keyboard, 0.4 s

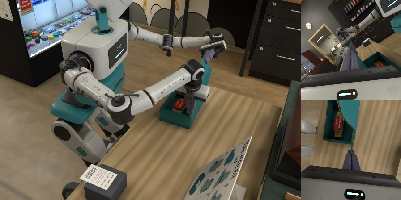R 202 786 986, 10 96 27, 91 2 -41, 2. L 287 673 1230, -41 0 -91, -79 50 36, 2. Base. Camera 939, 2 60 80, 100 -4 0

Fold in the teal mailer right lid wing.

R> x2 L> a19 f33 w8 k20 l44 x2
